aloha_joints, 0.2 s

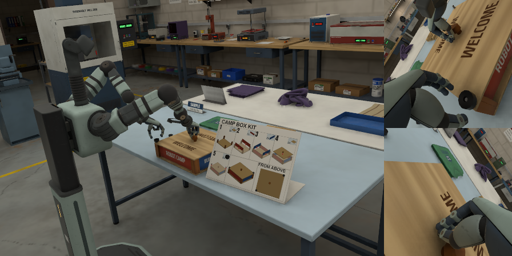R joints 118 31 46 100 33 11 -38, 578 -141 906, 2 2 -100, 96 26 2, 0, tips 11 35 103, 19 40 105, 4 44 105, -9 35 50. L joints 129 7 56 124 49 19 5, 431 3 927, 0 0 -100, -95 30 1, 45, tips 12 -11 104, 20 -67 105, 5 -68 105, -8 -34 55. Torso joints 705. Base. Camera -476 -1592 1613, 55 76 -34, 78 -61 -10
[2.253, 0.119, 0.974, 2.171, 0.860, 0.331, 0.086, 0.55, 0.012, -0.011, 0.104, 0.020, -0.067, 0.105, 0.005, -0.068, 0.105, -0.008, -0.034, 0.055, 2.063, 0.533, 0.807, 1.750, 0.585, 0.196, -0.657, 0.00, 0.011, 0.035, 0.103, 0.019, 0.040, 0.105, 0.004, 0.044, 0.105, -0.009, 0.035, 0.050, 0.705, 0.000, 0.000, 0.000]

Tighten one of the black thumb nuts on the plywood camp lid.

[2.262, 0.028, 1.001, 2.147, 0.971, 0.288, 0.322, 0.55, 0.013, -0.011, 0.104, 0.020, -0.068, 0.105, 0.005, -0.068, 0.105, -0.008, -0.034, 0.055, 2.059, 0.531, 0.806, 1.747, 0.582, 0.198, -0.658, 0.00, 0.012, 0.036, 0.103, 0.020, 0.042, 0.105, 0.004, 0.043, 0.104, -0.009, 0.035, 0.050, 0.706, 0.000, 0.000, 0.000]
